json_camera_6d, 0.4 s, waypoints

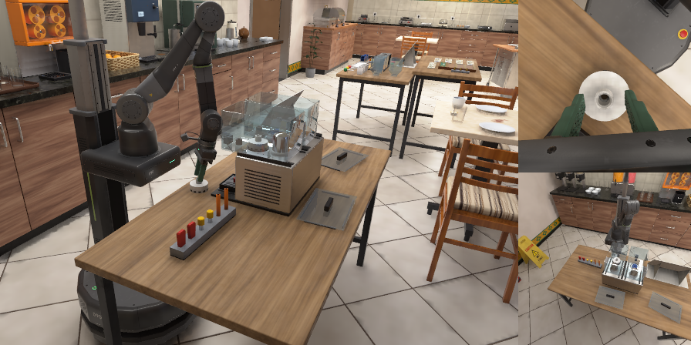R -236 12 1521, -27 91 32, -34 -40 85, 48. Base. Camera 714, 4 -91 -42
{"arm": {"position": [-0.236, 0.012, 1.521], "rotation": [-0.901, -0.114, -0.420, -0.344, -0.403, 0.848], "gripper": 0.048}, "base": [0.000, 0.000, 0.000]}

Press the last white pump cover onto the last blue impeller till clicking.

{"arm": {"position": [-0.237, 0.028, 1.527], "rotation": [-0.901, -0.112, -0.418, -0.344, -0.402, 0.848], "gripper": 0.048}, "base": [0.000, 0.000, 0.000]}
